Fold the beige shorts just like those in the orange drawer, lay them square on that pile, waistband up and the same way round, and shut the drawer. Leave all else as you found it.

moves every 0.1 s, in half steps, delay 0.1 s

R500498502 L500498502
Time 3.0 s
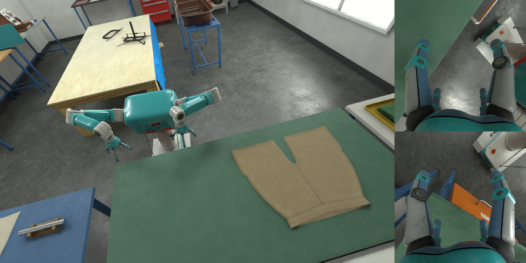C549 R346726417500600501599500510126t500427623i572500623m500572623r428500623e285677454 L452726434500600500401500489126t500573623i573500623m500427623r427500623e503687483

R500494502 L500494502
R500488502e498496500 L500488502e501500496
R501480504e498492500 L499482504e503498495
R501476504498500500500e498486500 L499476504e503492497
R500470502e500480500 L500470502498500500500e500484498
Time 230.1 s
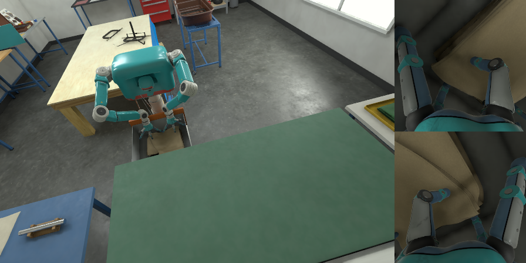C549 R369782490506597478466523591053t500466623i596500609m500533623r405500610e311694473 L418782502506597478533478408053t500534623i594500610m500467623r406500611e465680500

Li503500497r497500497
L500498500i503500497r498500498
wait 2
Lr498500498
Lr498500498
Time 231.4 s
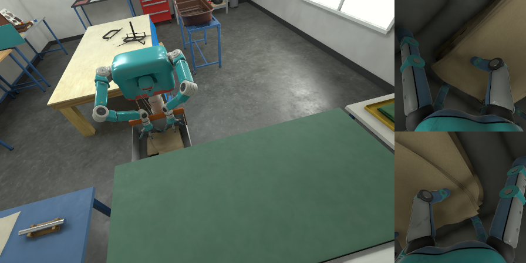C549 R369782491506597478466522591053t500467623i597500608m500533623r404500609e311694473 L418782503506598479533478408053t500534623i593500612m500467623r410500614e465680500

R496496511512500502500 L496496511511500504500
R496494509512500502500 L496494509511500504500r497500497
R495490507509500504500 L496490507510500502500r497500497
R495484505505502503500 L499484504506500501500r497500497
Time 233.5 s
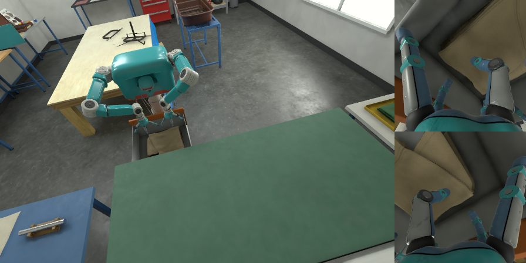C549 R367758487502600491466509594053t500467623i597500608m500533623r404500609e306676468 L418759500502600491534491406053t500534623i593500612m500467623r408500612e469657499

R493438464e484444497 L521438467
R490444457e478450500 L532444463
R487448451 L538448463
R485448450 L536448460
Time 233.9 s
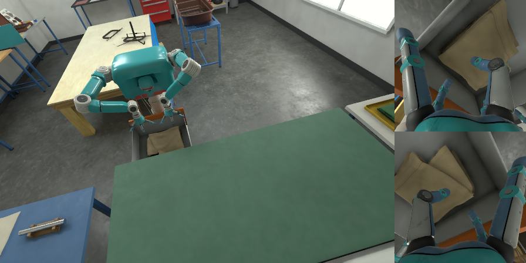C549 R366746478502600491466509594053t500467623i597500608m500533623r404500609e301664467 L424746492502600491534491406053t500534623i593500612m500467623r408500612e474645503

R485448452 L536448460
R485448452 L538448463e529462528
R476450455504500503500 L545450470502500500500
R463452458506500501500 L550452475504500501500
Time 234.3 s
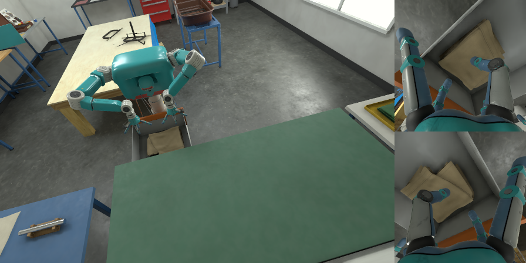C549 R363735468502600492466509594053t500467623i597500608m500533623r404500609e295657468 L432735484502600492534492406053t500534623i593500612m500467623r408500612e481637509

R457454461508500502500 L557456481508500502500
R455456460508500502500 L559456481508500502500
R455458460508500502500 L558456483508500502500
R456460465508500502500 L554460484508500500500
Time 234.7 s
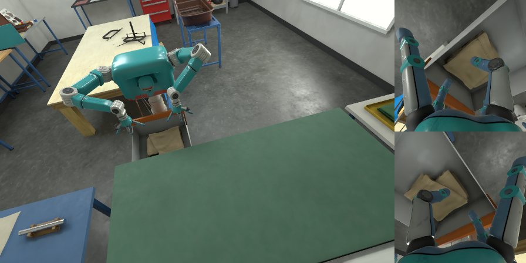C549 R354726459501600497466503594053t500467623i597500608m500533623r404500609e286652471 L444726480500600497534497406053t500534623i593500612m500467623r408500612e490633517

R472472478 L534474493
hold
hold
L500498500
L502498500
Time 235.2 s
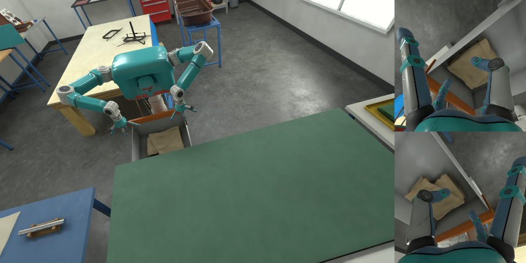C549 R349722455500600500466500594053t500467623i597500608m500533623r404500609e281649473 L450722479500600500534500406053t500534623i593500612m500467623r408500612e494632521

B493499500
B480499500
B467500496
B455501491
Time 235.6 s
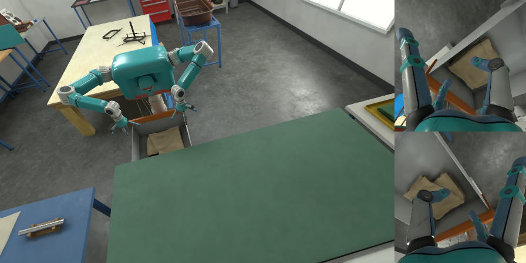C549 R350723457500600501464499593053t500467623i597500608m500533623r404500609e282649475 L451723483500600501536501407053t500534623i593500612m500467623r408500612e494632527

B446501491
B441502491
B440502492
B442502494
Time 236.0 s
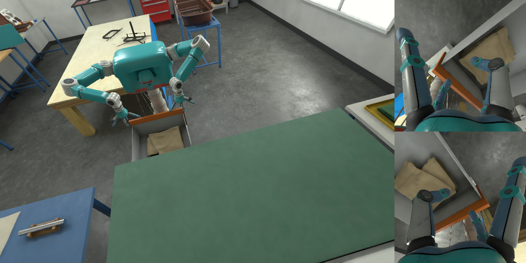C549 R345722480500600500465500594053t500467623i597500608m500533623r404500609e277649497 L446722504500600500536500407053t500534623i593500612m500467623r408500612e489632548

B447502495
B456502496
B469502497
B483502498
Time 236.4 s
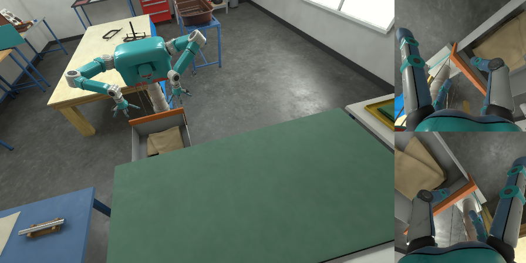C549 R339722502500600500465500594053t500467623i597500608m500533623r404500609e272649519 L440722526501600500535500406053t500534623i593500612m500467623r408500612e484632569

hold
hold
hold
hold
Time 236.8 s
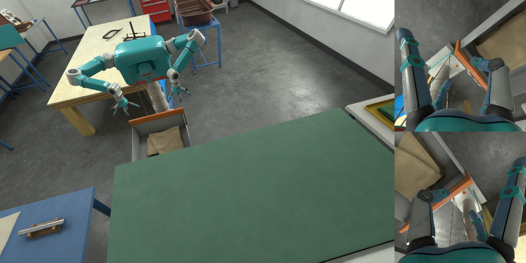C549 R338722506500600500466500594053t500467623i597500608m500533623r404500609e270649524 L439723529500600500535500406053t500534623i593500612m500467623r408500612e483632572

hold
hold
Rt500501500i499500501r501500501 B500500500
Rt500513501i489500508m500497503r507500506
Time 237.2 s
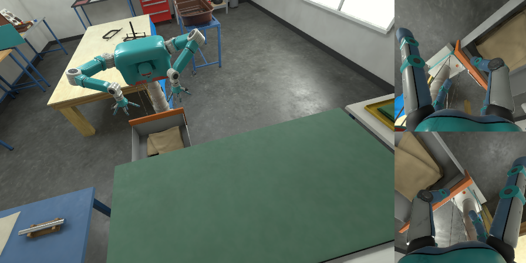C549 R338722506500600500466500594053t500467623i597500608m500533623r404500609e270649524 L439722529500600500535500406053t500534623i593500612m500467623r408500612e483632572

Rt500528501i462500521m500492506r537500521
Rt500543494i439500522m500488507r563500523
Rt500544487i433500514m500487505r569500516
Rt500532486m500490502r551500505
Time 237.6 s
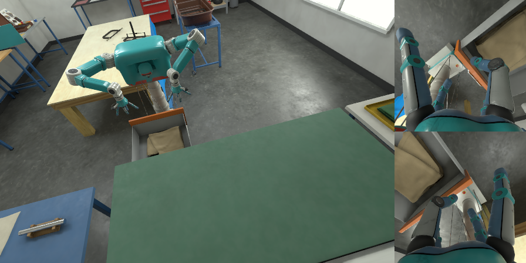C549 R338722506500600500466500594024t500492625i568500626m500529629r430500626e270649524 L439722530500600500535500406053t500534623i593500612m500467623r408500612e483632572

Ri472500499m500495500r526500499
Rt500503498i487500498r513500498
Rt500501498i469500487m500465484r534500484
Rt500495500i445500439m500442435r556500435
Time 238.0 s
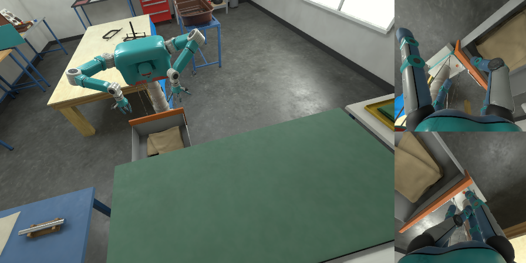C549 R338722506500600500466500594000t500519615i520500631m500524631r479500631e270649524 L439722530501600500535500406053t500534623i593500612m500467623r408500612e483632572

Rt500486500i468500399m500464394r530500395
Rt500485497i498500394m500486391r497500393
Rt500485497i501500395m500488391r499500395
Rm500493393r498500397
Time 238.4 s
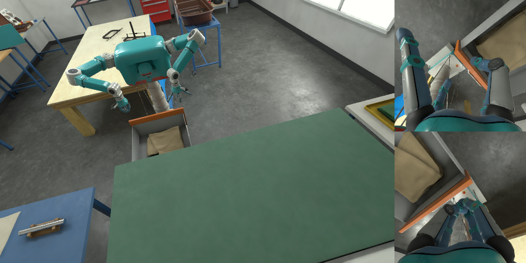C549 R338722506500600500466500594000t500508613i503500622m500510625r498500621e270649524 L439722530501600500535500406053t500534623i593500612m500467623r408500612e483632572

Rt500492503i503500398r494500398
Rt500493505i504500401m500497399
R500500508498500500500t500492507m500498403r494500402
R505514527490500498500t500491510i505500408m500499407r493500405
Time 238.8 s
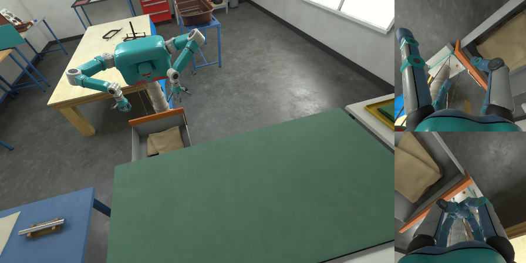C549 R338722506500600500466500594000t500506601i504500611m500506612r497500611e270649524 L439722530501600500535500406053t500534623i593500612m500467623r408500612e483632572

R511530549482502496500i505500410m500500410
R513536560476502495500i505500411m500500411r493500409
R512536562476500495500t500491515m500501412r492500410
R512536562479500494500i506500413m500501413
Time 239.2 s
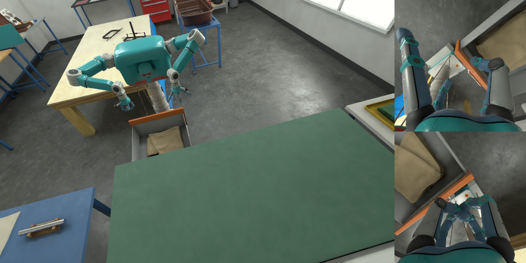C549 R340728514502599489467511594000t500506595i505500606m500507607r496500606e270651524 L439722530501600500534500406053t500534623i593500612m500467623r408500612e483632572

R513536556479502494500i506500413
R512542541476502495500m500502414r492500411
R511546525475502495500r491500411
R509550516475502493500t500492515i507500413m500503414e528556491
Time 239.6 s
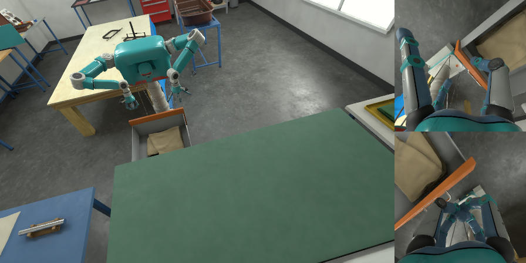C549 R342736525506596472468528591000t500505594i505500605m500507606r496500605e274658522 L439722530501600500534500406053t500534623i593500612m500467623r408500612e483632572

R510550512475502493500e532560494
R510550510475502493500r492500411e529566498
R509550508473500493500e526568501
R504548501473500495500t500492515i506500413
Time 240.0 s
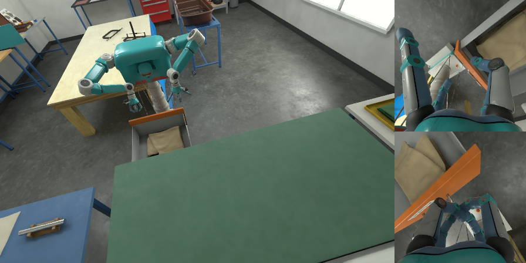C549 R345747527510589455472546584000t500505594i505500605m500507606r496500605e280671520 L439722530500600500534500406053t500534623i593500612m500467623r408500612e483632572

R503546496475500495500m500503414e524554505
R505542495476500495500e545524497
R508540500481498494500t500492515m500503414e611466483
R505538497479500494500t500492516e676432488
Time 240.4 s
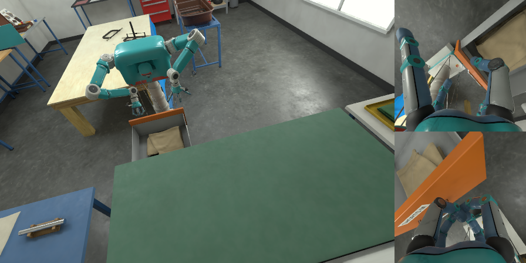C549 R346758526514579440474562574000t500504593i505500605m500507605r496500604e287681521 L439722530501600500535500406053t500534623i593500612m500467623r408500612e483632572

R498540487476502495500t500492515m500504413e687452513
R496532487480502496500t500492516e632488524
R497516495490500498500e558504516
Rt500492516
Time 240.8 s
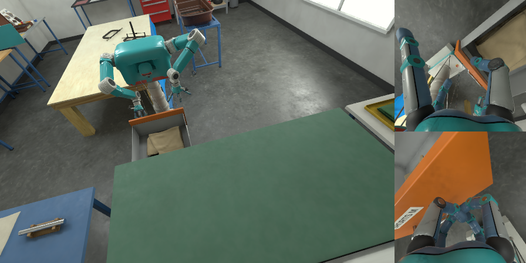C549 R346766524517567428477574564000t500505593i505500604m500507605r496500604e320672522 L439722530500600500535500406053t500534623i593500612m500467623r408500612e483632572

Rm500504414
Rm500502415r493500413
hold
Rt500491517i504500416m500504414
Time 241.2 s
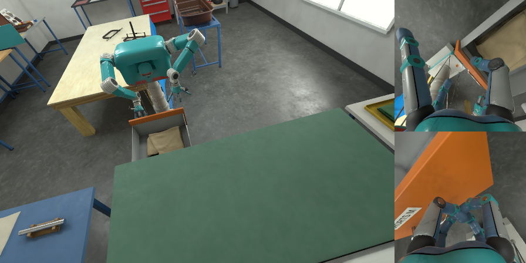C549 R346767524517567428477574563000t500505592i505500603m500507604r495500603e322672523 L439722530500600500534500406053t500534623i593500612m500467623r408500612e483632572

Rt500492516m500502415
Rm500504414
Ri503500416m500502415
Rm500504414
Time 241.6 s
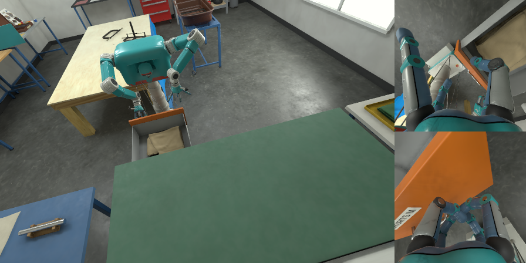C549 R346767524517567428476574563000t500504592i505500603m500507604r495500603e322672523 L439722530500600500535500406053t500534623i593500612m500467623r408500612e483632572

Rm500502415
Rm500504414
R501498496m500501415
R502498490t500492515m500504414
R502496488t500492516m500502415
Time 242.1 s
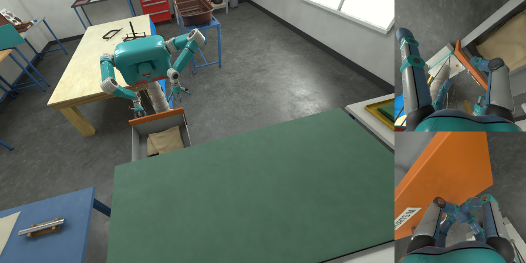C549 R346767523517567428476574563000t500504592i505500603m500507604r495500603e322672522 L439722530500600500534500406053t500534623i593500612m500467623r408500612e483632572

R502496488t500491516i505500416m500504414
R503496486t500491517i503500417m500502416
R503498484i501500417m500501416
R504498482t500490519i504500418m500503417r496500418
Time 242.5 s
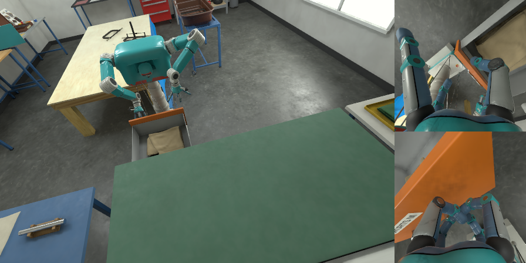C549 R347767520517567428476574563000t500504589i506500600m500508601r495500600e321671522 L439722530500600500535500406053t500534623i593500612m500467623r408500612e483632572

R504496482
R504496478r496500426
R505496475t500493533r496500430
R508498471t500495538i499500434m500500429r495500433
